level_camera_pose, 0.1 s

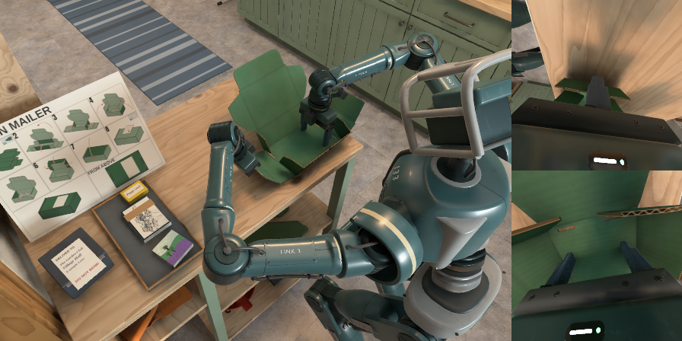R 173 896 880, 0 100 0, 67 0 -74, 84. L -33 848 696, 26 93 25, -67 -1 74, 0. Base. Camera 1761, -1 77 63, 100 2 0
R543724470500600500567500426084 L492712424526593525433499574000 B500500500

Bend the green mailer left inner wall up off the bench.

R543726470499600500567500426084 L495713427528593526433499574000
